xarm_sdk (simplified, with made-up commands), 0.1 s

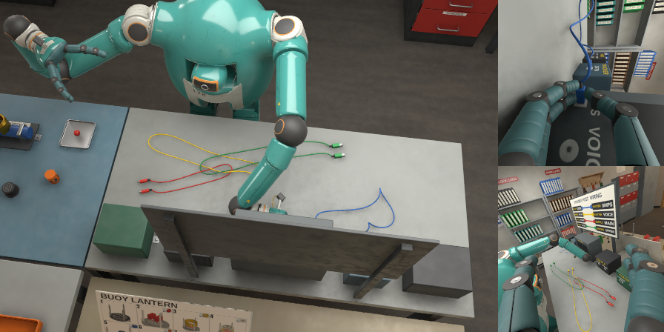R 334 -296 442, 46 88 -14, 85 -48 -22, 126, tips 0 -75 146, 12 74 147, -12 74 147. L 554 369 47, 13 98 -18, 9 17 98, 5, tips 0 11 145, 12 -10 146, -12 -12 147. Base. Camera 1055 241 1469, -44 -6 -90, -12 99 -1
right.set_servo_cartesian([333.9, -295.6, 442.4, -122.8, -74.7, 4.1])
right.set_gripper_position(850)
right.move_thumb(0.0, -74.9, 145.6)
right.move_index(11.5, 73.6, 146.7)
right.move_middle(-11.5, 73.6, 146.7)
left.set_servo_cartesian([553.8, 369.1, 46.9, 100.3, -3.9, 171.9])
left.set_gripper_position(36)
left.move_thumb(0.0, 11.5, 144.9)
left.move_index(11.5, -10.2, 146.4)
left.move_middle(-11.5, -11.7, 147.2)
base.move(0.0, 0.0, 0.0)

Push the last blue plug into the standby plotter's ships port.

right.set_servo_cartesian([335.9, -295.7, 441.7, -122.8, -74.6, 4.0])
left.set_servo_cartesian([563.6, 368.3, 47.9, 100.0, -3.4, 170.1])
left.set_gripper_position(0)
left.move_thumb(0.0, -9.2, 134.3)
left.move_index(11.5, 6.2, 139.3)
left.move_middle(-11.5, 6.7, 138.9)
base.move(0.2, 0.0, 0.0)
